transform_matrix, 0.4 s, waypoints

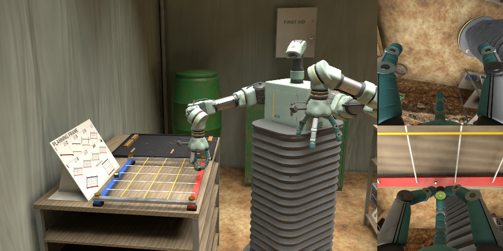R 531 -119 87, 0 0 -100, -95 -32 0, 17, tips 0 -16 146, 15 9 146, -14 8 146. L 383 418 327, 0 0 -100, 0 -100 0, 142, tips 0 82 147, 71 -41 147, -71 -41 147. Base. Camera 1507 1293 743, -53 -81 -26, -83 55 -2
right matrix: 0.316 -0.949 -0.001 0.531 -0.949 -0.316 -0.001 -0.119 0.000 0.002 -1.000 0.087; gripper: 0.017; thumb: 0.000 -0.016 0.146; index: 0.015 0.009 0.146; middle: -0.014 0.008 0.146
left matrix: 1.000 0.001 -0.002 0.383 0.001 -1.000 -0.002 0.418 -0.002 0.002 -1.000 0.327; gripper: 0.142; thumb: 0.000 0.082 0.147; index: 0.071 -0.041 0.147; middle: -0.071 -0.041 0.147
base: 0.000 0.000 0.000

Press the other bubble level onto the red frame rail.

right matrix: 0.315 -0.949 0.005 0.539 -0.949 -0.315 0.003 -0.108 -0.002 -0.006 -1.000 0.076; gripper: 0.003; thumb: 0.000 0.003 0.135; index: -0.010 -0.006 0.129; middle: 0.011 -0.004 0.130
left matrix: 1.000 0.001 -0.002 0.382 0.001 -1.000 -0.002 0.417 -0.002 0.002 -1.000 0.327
